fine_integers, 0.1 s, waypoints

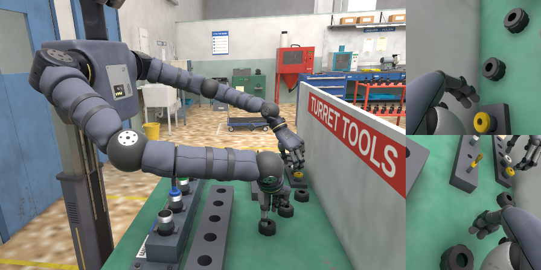R 633 -136 51, 0 0 -100, 17 98 0, 66, tips 15 7 124, 23 87 126, 7 87 125, -10 40 66, -21 39 60. L 706 171 84, 21 14 -97, -58 82 0, 51, tips 15 -14 124, 24 -80 125, 6 -80 125, -10 -40 66, -21 -39 60. Base. Camera 646 -811 494, -27 92 -29, 96 27 -4
63262,-13582,5138,-2751,-31265,-61,6579,1461,651,12449,2337,8718,12586,652,8743,12534,-968,4006,6584,-2143,3860,5980,70582,17102,8353,-8799,27598,1075,5088,1535,-1377,12442,2404,-7968,12545,642,-7964,12538,-965,-4042,6568,-2098,-3936,5981,0,0,0

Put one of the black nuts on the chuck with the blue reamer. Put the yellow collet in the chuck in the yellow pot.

63196,-13584,5159,-2574,-31307,35,6655,1469,591,12445,2383,8706,12582,646,8698,12536,-972,4002,6575,-2111,3909,5946,72210,17319,7640,-9460,27304,1165,5176,1549,-1262,12436,2396,-8033,12532,640,-7970,12534,-966,-4051,6522,-2169,-3942,5941,0,0,-2
